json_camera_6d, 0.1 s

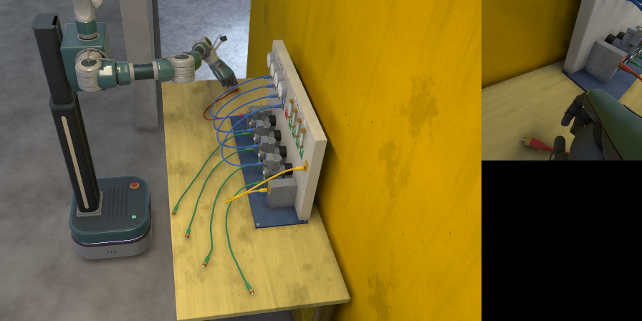R -43 -361 2192, 27 52 81, 62 55 -56, 7, tips 17 31 107, 18 63 108, 7 43 74, -10 40 66, -22 39 60. Base. Camera 1295, 5 -73 -68
{"arm": {"position": [-0.043, -0.361, 2.192], "rotation": [0.739, -0.652, 0.169, 0.617, 0.555, -0.558], "gripper": 0.007, "thumb": [0.017, 0.031, 0.107], "index": [0.018, 0.063, 0.108], "middle": [0.007, 0.043, 0.074], "ring": [-0.010, 0.040, 0.066], "little": [-0.022, 0.039, 0.060]}, "base": [0.000, 0.000, 0.000]}

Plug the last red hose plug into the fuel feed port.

{"arm": {"position": [-0.047, -0.360, 2.203], "rotation": [0.732, -0.658, 0.177, 0.628, 0.552, -0.549], "gripper": 0.007, "thumb": [0.017, 0.031, 0.107], "index": [0.018, 0.063, 0.108], "middle": [0.007, 0.043, 0.074], "ring": [-0.010, 0.040, 0.065], "little": [-0.021, 0.039, 0.060]}, "base": [0.000, 0.000, 0.000]}
